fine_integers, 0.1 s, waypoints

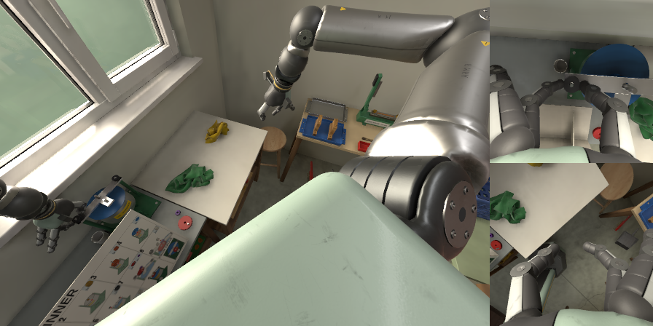R 500 -404 392, 25 0 -97, -1 -100 0, 37, tips 0 -28 145, 23 102 129, 0 26 146, -23 102 129. L 587 403 213, 20 19 -96, 57 -82 -4, 22, tips 0 21 145, 23 -99 133, 0 -18 146, -23 -102 130. Base. Camera 115 -39 833, 46 -30 -84, -54 -84 0
49993,-40430,39168,31127,-176,4024,3704,0,-2827,14494,2303,10239,12888,0,2647,14642,-2303,10249,12927,58723,40271,21334,-28610,-8941,-3804,2162,0,2106,14467,2303,-9869,13263,0,-1826,14618,-2303,-10169,13008,0,0,0

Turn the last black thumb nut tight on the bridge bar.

50027,-40456,39153,31097,-419,3960,3698,0,-2911,14447,2303,10247,12880,0,2686,14613,-2303,10194,12964,58745,40194,21348,-29892,-4939,-4323,446,0,-244,13417,2303,-9040,13903,0,1561,12823,-2303,-9007,13924,29,3,-6
